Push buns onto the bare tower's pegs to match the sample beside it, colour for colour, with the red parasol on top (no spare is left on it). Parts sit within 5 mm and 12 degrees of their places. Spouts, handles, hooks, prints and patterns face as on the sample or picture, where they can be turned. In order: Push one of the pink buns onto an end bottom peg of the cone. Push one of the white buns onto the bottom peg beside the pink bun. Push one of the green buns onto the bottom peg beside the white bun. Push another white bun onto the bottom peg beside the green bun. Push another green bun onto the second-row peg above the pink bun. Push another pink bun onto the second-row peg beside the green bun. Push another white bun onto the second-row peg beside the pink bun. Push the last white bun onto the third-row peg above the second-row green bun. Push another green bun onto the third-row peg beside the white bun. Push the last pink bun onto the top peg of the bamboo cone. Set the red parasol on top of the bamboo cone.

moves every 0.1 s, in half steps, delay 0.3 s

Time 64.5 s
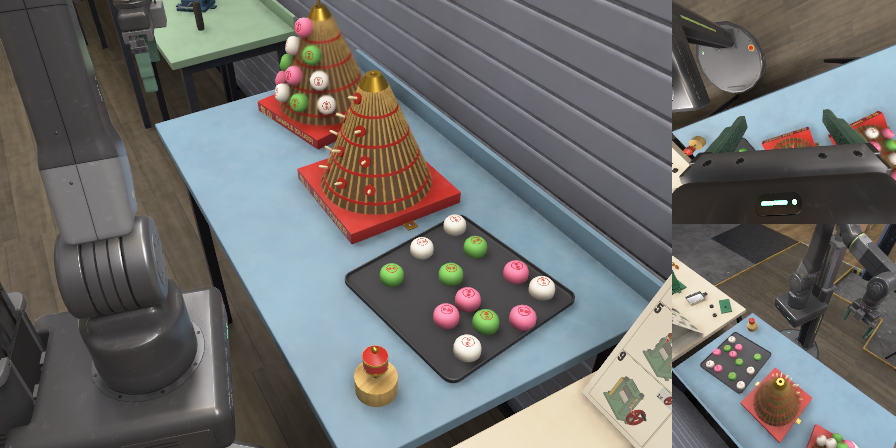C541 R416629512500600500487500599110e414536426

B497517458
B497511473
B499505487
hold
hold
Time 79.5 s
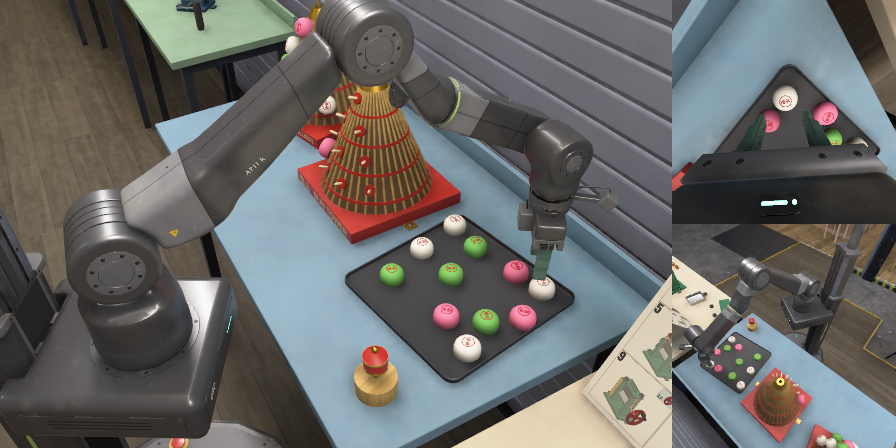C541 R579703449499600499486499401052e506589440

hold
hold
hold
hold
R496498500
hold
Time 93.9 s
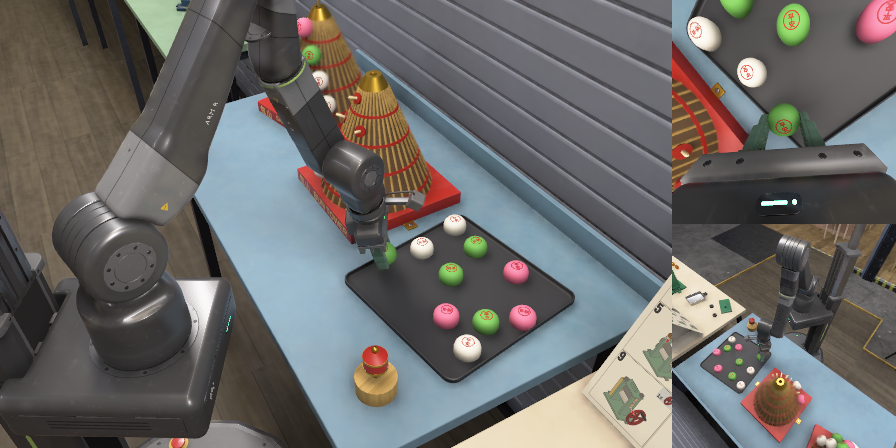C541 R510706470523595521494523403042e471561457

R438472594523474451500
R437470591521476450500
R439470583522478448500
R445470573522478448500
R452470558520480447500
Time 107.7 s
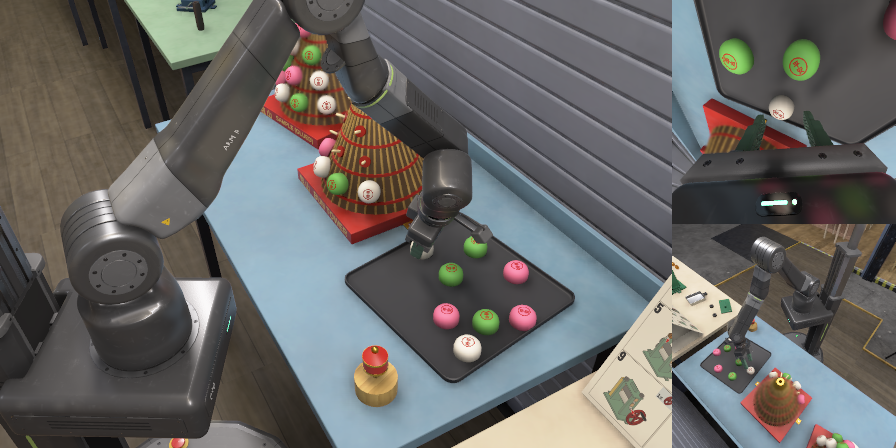C541 R533704470492594534454527415055e489569443

R523504469469460486500
R512508481480474492500
R503506490489486495500
hold
hold
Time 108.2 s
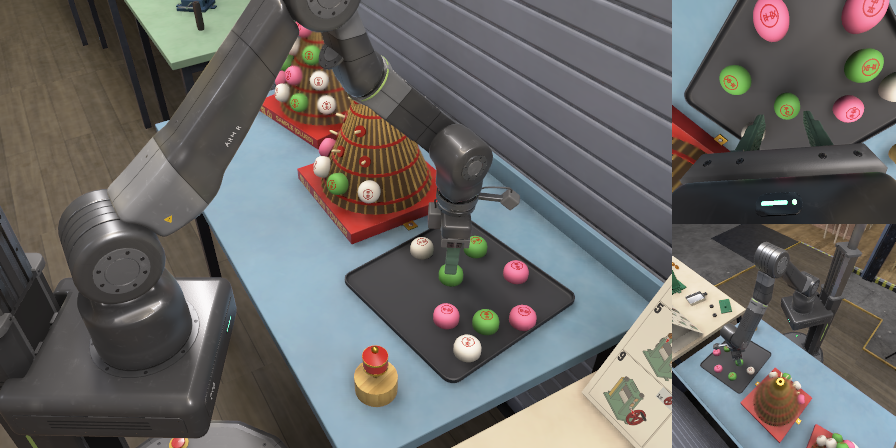C541 R541705461499600502494502400055e488571448

hold
R499514497
R499530497
R499536497
R498530499
R498524499
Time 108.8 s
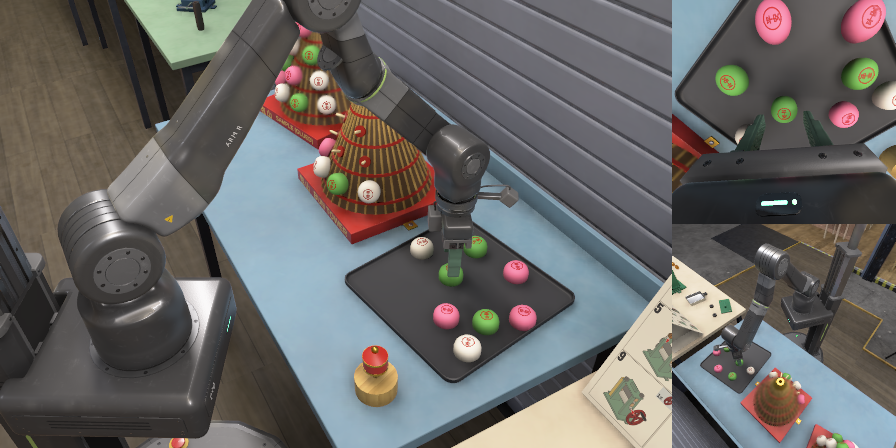C541 R541708460500600500497500400055e490573450

R498516499
hold
R499500497
R499498497500500500486
hold
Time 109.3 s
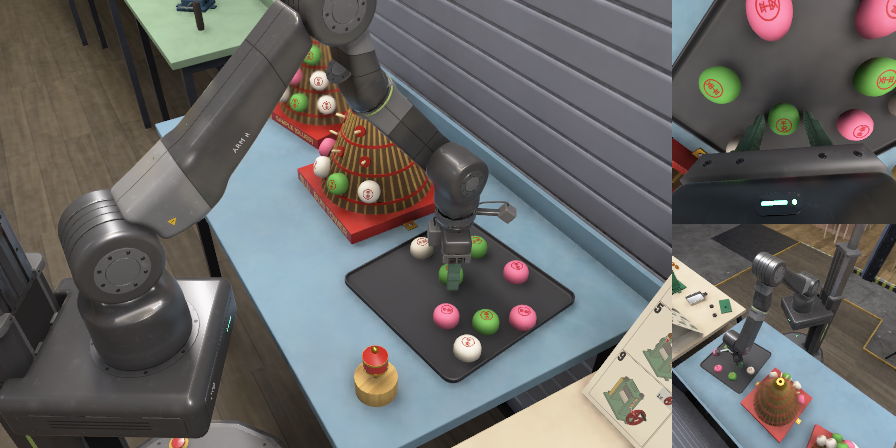C541 R541715460500600500497500400055e493577451

R498500499
hold
hold
hold
R498484499500500500490
R495464502498500499490
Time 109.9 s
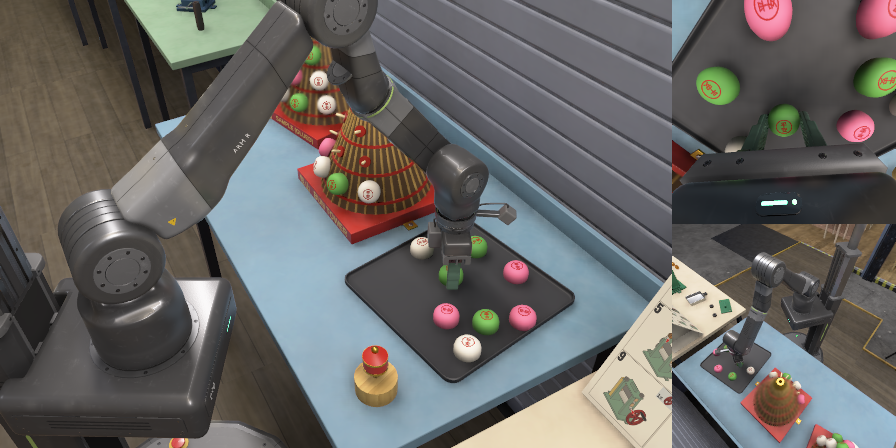C541 R541715460500600500497500400045e493577451

R482442513494500495490
R464430526489500490500
R443424545484500483500
R428424557480500478500
R421428565482500473500
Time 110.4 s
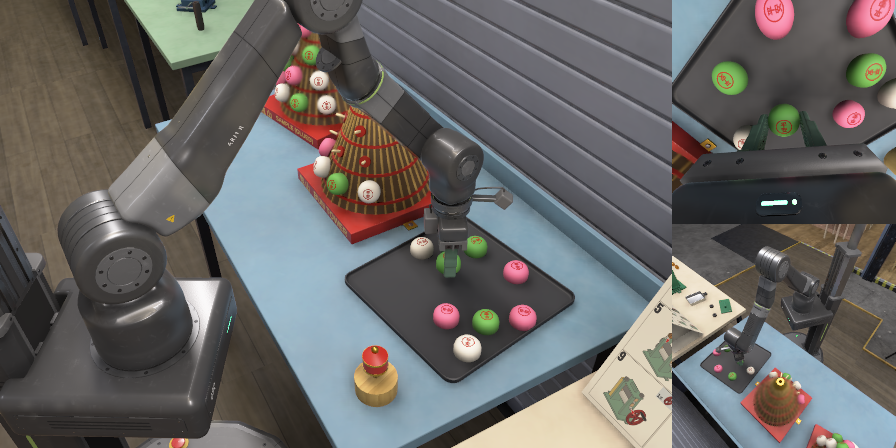C541 R537704463504600496497496400044e485569452

R420434569486500470500
R418442572490502468500
R418446577495502466500
R416452580498504465500
R417458583501506462500
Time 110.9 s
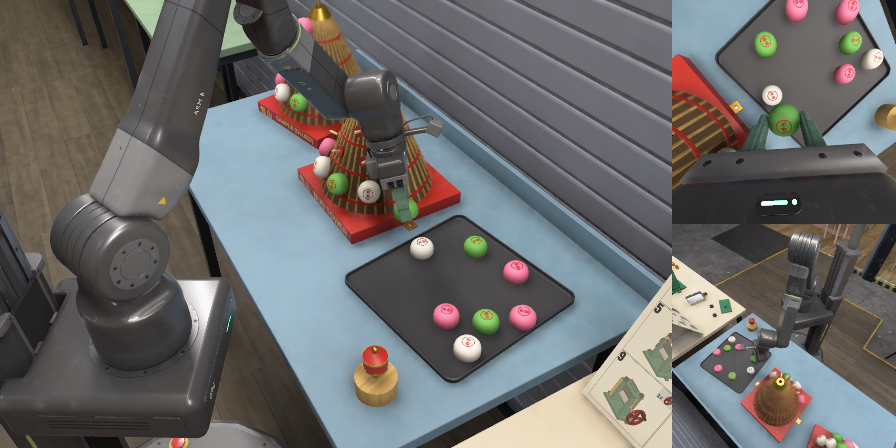C541 R517686481528594481493482402044e458556461

R419466587503506459500
R424474591505508455500
R428484596504510453500
R434494601503512450500
R444504604501512449500
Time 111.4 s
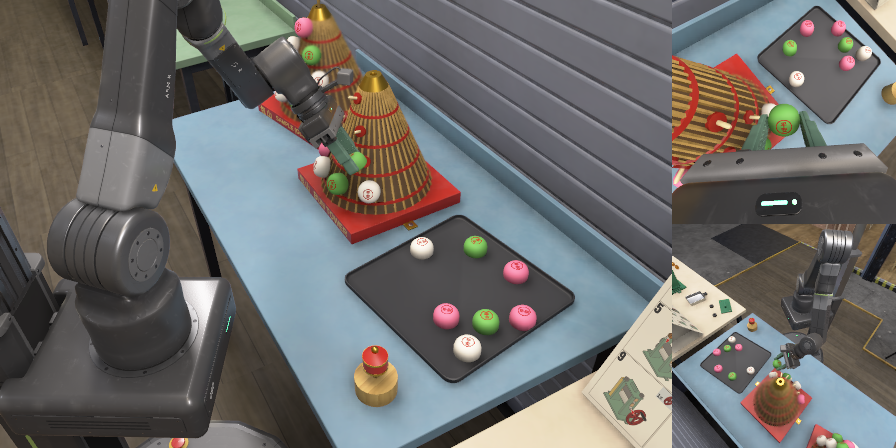C541 R495676505560578479483487402044e436555472

R455514605500512453500
R472520598498510461500
R486522585499508470500
R501518555501504480500
R510512528501500489500
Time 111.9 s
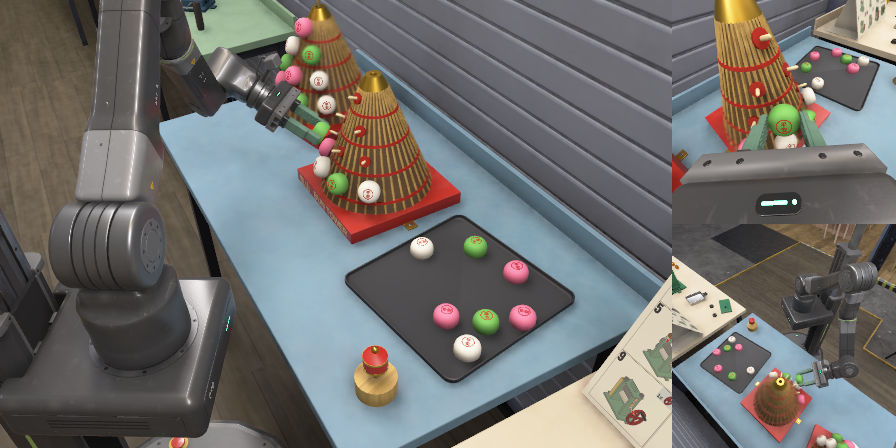C541 R482677533584546471469497405044e422578496

R511506510
R505502503
R503500499
hold
hold
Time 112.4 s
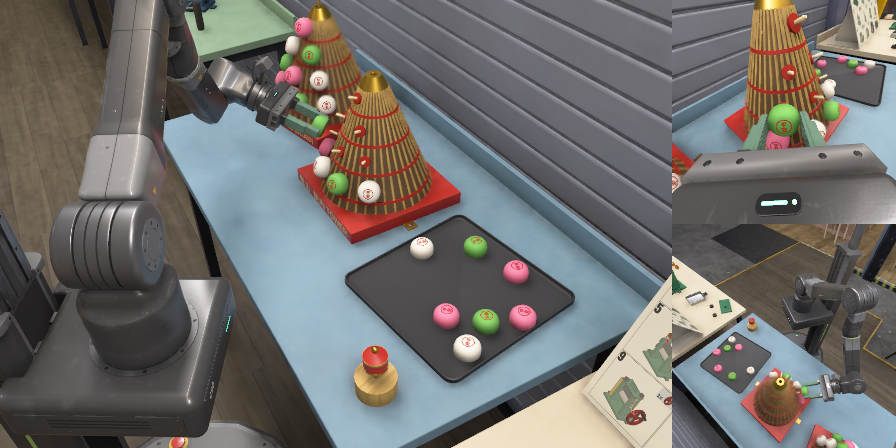C541 R483680541588537470467500406044e421588502

hold
hold
R504500497
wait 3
R506502496
R512506495
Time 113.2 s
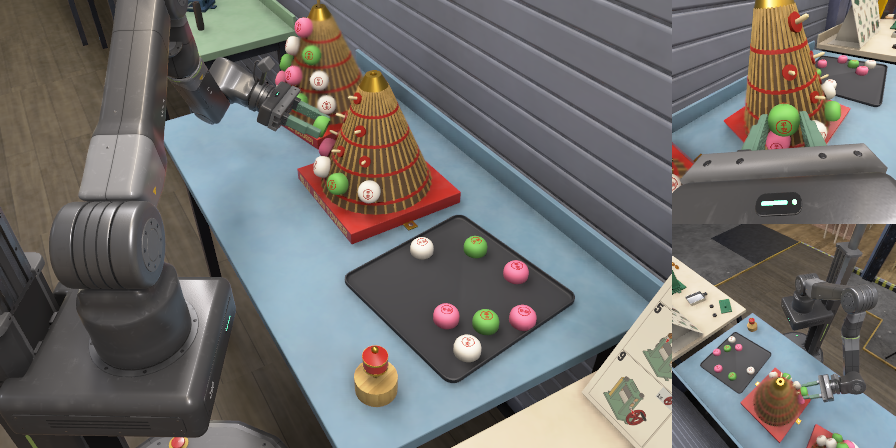C541 R483681541588538470467500406044e421588502

R518508491
R521508490
R523508490
R525510490
R528512490
R526512489
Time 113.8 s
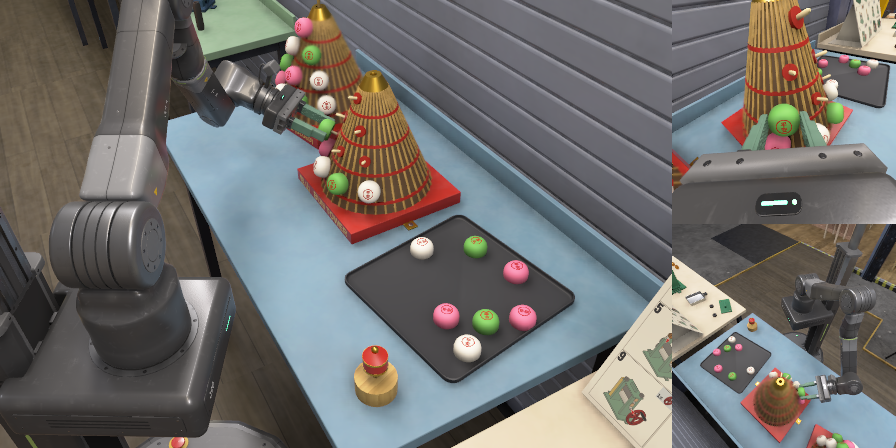C541 R487682540588538470467500405044e424589503

R518508491
hold
hold
R506502496
R501500498500500500511
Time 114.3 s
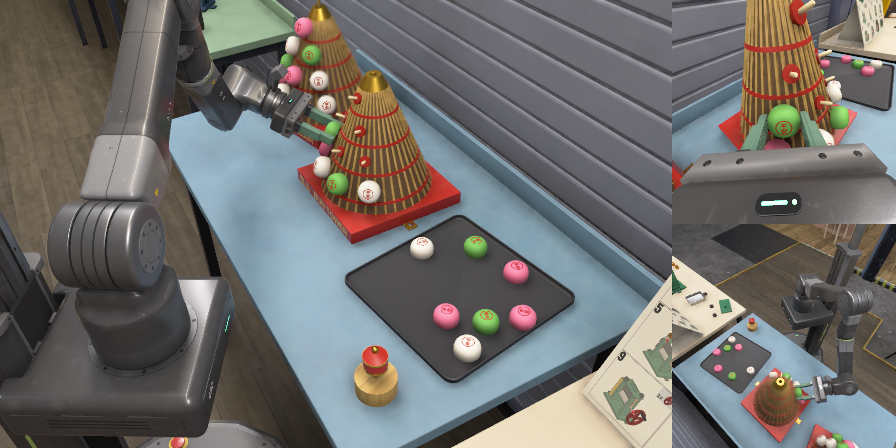C541 R490684539588537470468500405044e427590503

R498498499
R501498498
hold
hold
hold
R496498498
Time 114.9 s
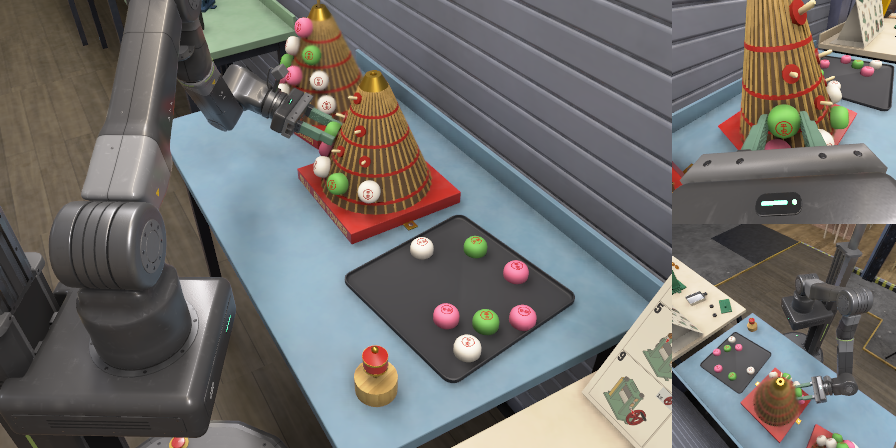C541 R490684539588537470467500405055e427589503

R485492503
R469486504503502499500
R452482489513510500500
R442480464529518501500
R451486430546532503500
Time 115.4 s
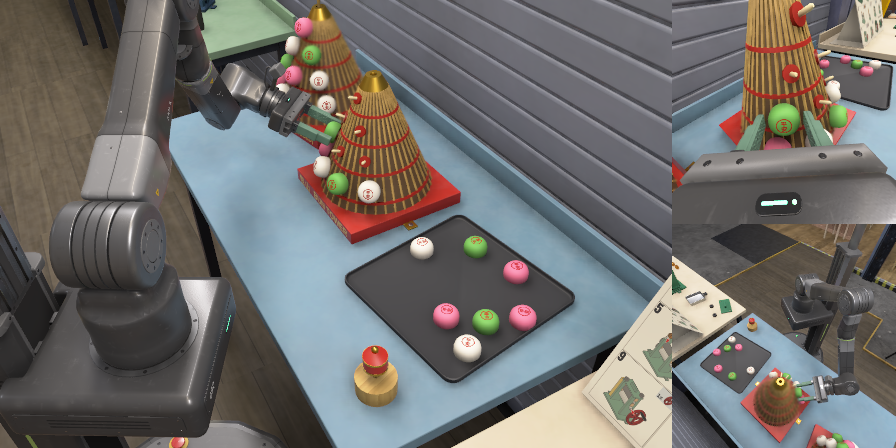C541 R487682540588537470467501406055e424589503

R471494404557544502500
R500504390561552504500
R526510388558558505500
R549516392555560506500
R562520397550562508500
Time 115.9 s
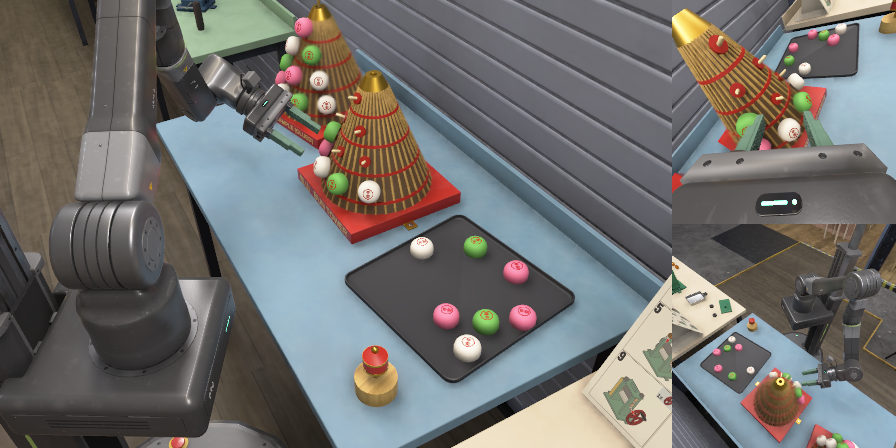C541 R477680521576553463440536428055e420574493

R571522402546562508500
R575522406544564507500
R578524410542564506500
R580524411538564504500
R579524412537566503500
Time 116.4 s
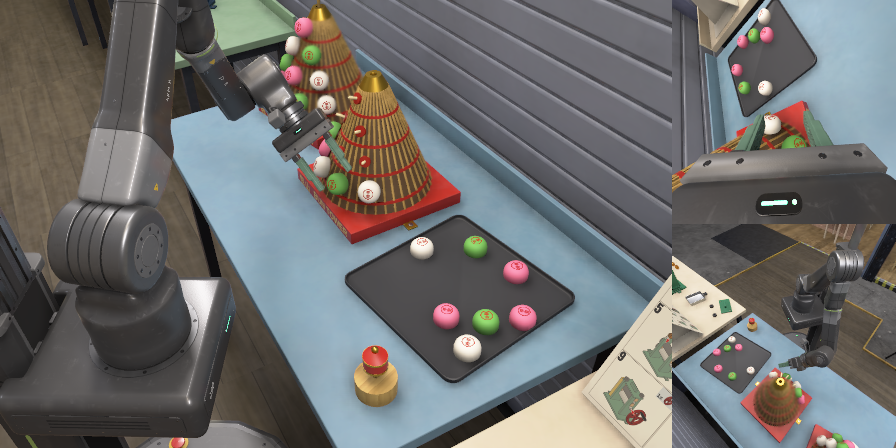C541 R493686494549576457414551493055e440563480

R576526413537568503500
R573526414536570500500
R572524413534572499500
R568524411534572499500
R562524410532574499500
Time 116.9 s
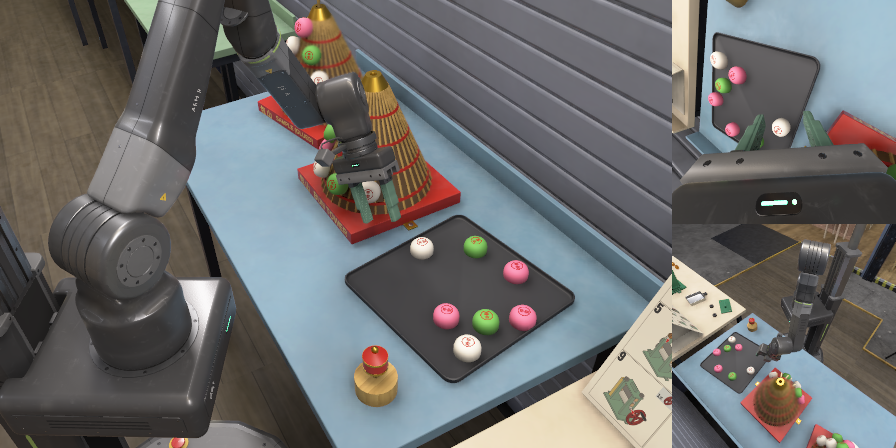C541 R514693471521591465431539561055e463561465

R555524411532576499500
R549526413531576500500
R540524417527574500500
R531524426522566500500
R518522448518548500500
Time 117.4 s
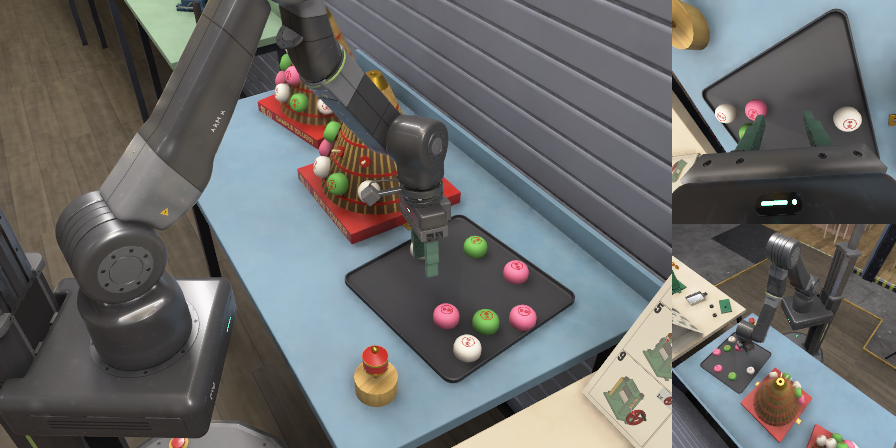C541 R531700447503599487490513599055e482563446

R508518468511528501500
R502508487504512500500
hold
hold
R496500498
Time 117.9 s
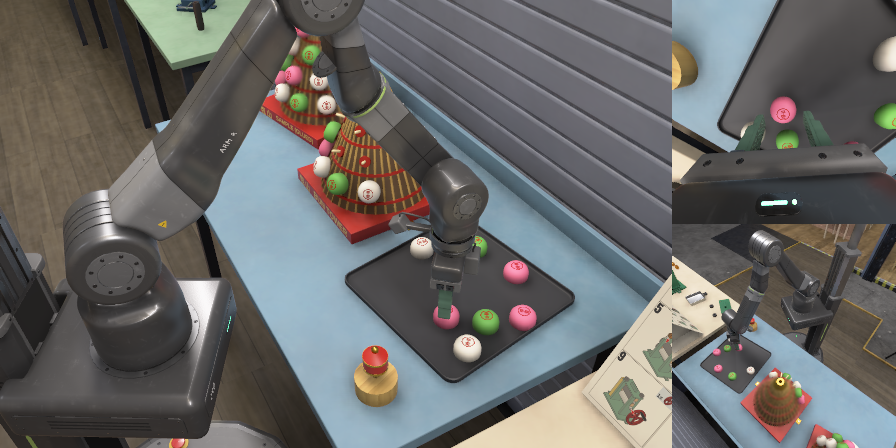C541 R536705435500600500529500596055e490566435

R496502498
R496514498
R496528498498500499500
R498536499
R498534499
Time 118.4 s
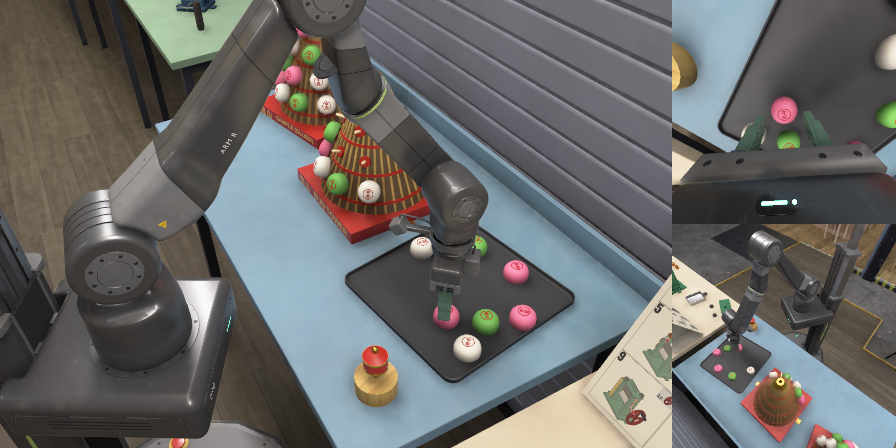C541 R535707435500600500529500596055e491567435

R498524499
R498516499
hold
hold
R498498499500500500486
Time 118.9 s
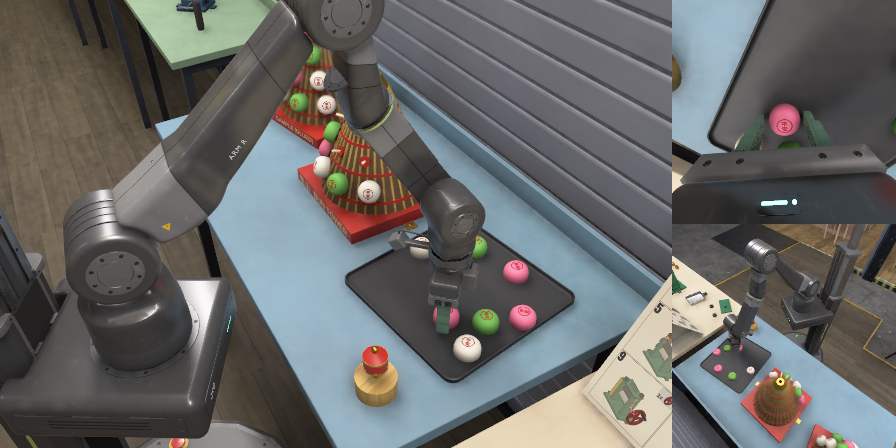C541 R535714435500600499529501596055e495572437

hold
R498500499
hold
hold
hold
R498484499501500498490
